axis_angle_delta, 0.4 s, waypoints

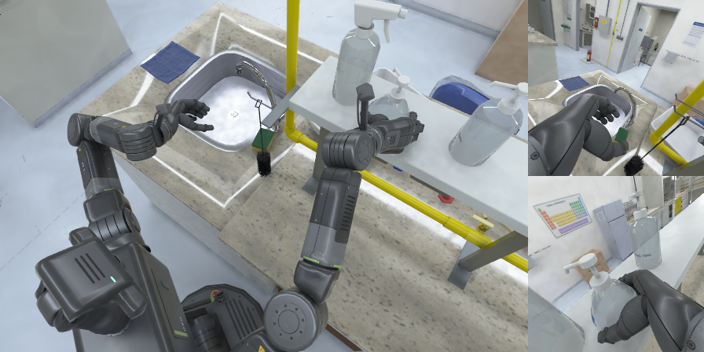R 696 105 469, 48 68 -56, 82 -58 0, 91, tips 15 -6 124, 21 100 126, 4 100 125, -13 97 122, -27 95 107. L 345 400 357, 77 -12 -62, -17 -98 -2, 46, tips 15 -16 125, 21 -78 126, 3 -77 125, -12 -78 122, -28 -80 109. Camera 256 -204 1063, 18 45 -87, 89 -46 -5

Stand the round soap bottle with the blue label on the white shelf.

right position: 0.1 -0.1 0.0; rotation: 0.54 0.73 -0.43 0.2; gripper: 9.4; thumb: 0.0 -0.2 0.0; index: 0.0 0.2 0.0; middle: 0.0 0.2 0.0; ring: 0.0 0.2 0.0; little: 0.0 0.2 -0.1
left position: 0.0 -0.1 0.0; rotation: 0.83 -0.47 -0.32 0.1; gripper: 4.7; thumb: 0.0 0.0 0.0; index: 0.0 0.0 0.0; middle: 0.0 0.0 0.0; ring: 0.0 0.0 0.0; little: 0.0 0.0 0.0
